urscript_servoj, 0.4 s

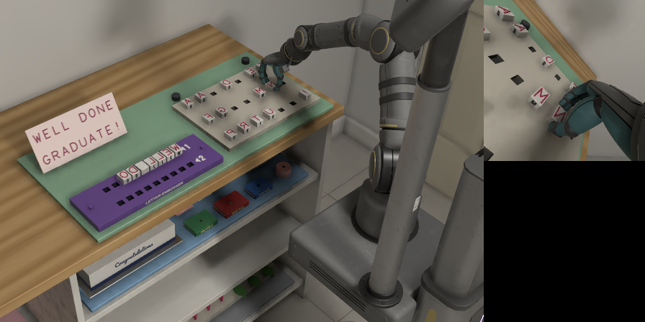R joints 45 39 32 89 -9 22 -20, 588 -148 43, 0 0 -100, 100 4 0, 33, tips 13 16 105, 18 62 105, 4 62 105. Torso joints 523. Base. Camera -519 987 1146, 55 -51 -66, -66 -75 3
servoj([0.7828, 0.6854, 0.5527, 1.5557, -0.1509, 0.3869, -0.3578])
rq_move(151)
set_thumb([0.013, 0.016, 0.105])
set_index([0.018, 0.062, 0.105])
set_middle([0.004, 0.062, 0.105])
set_torso([0.523])
set_base([0.000, 0.000, 0.0000])

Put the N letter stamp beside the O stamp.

servoj([0.7798, 0.6944, 0.5485, 1.5586, -0.1533, 0.3741, -0.3582])
rq_move(223)
set_thumb([0.013, 0.023, 0.105])
set_index([0.018, 0.054, 0.105])
set_middle([0.003, 0.053, 0.106])
set_base([0.000, 0.000, 0.0004])
